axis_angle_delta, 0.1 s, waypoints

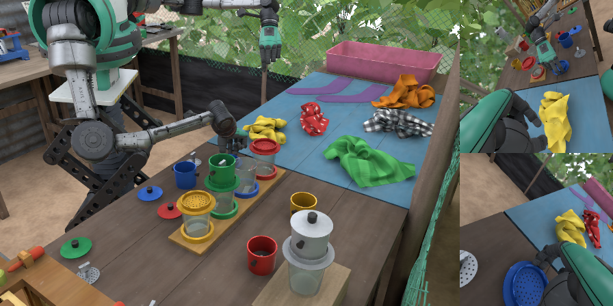R 397 -107 23, 0 -1 -100, 28 96 -1, 68, tips 15 3 125, 24 85 126, 7 88 126, -10 40 66, -21 39 60. L 507 196 221, 0 0 -100, 0 100 0, 5, tips 15 -32 124, 15 -61 125, 6 -44 74, -10 -40 66, -21 -39 60. Base. Camera 470 -1146 649, -6 86 -51, 100 6 -1

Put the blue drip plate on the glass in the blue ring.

right position: 0.0 0.0 0.0; rotation: -0.33 0.94 0.05 0.7; gripper: 5.3; thumb: 0.0 0.8 0.0; index: 0.0 -0.2 0.0; middle: 0.0 -0.3 -0.1; ring: 0.0 0.0 -0.1; little: 0.0 0.0 -0.1
left position: 0.0 0.0 0.0; rotation: 0.19 0.11 -0.98 0.3; gripper: 0.5; thumb: 0.0 0.0 0.0; index: 0.0 -0.1 0.0; middle: 0.0 0.0 0.0; ring: 0.0 0.0 0.0; little: 0.0 0.0 0.0
base: 0.0 0.0 0.0
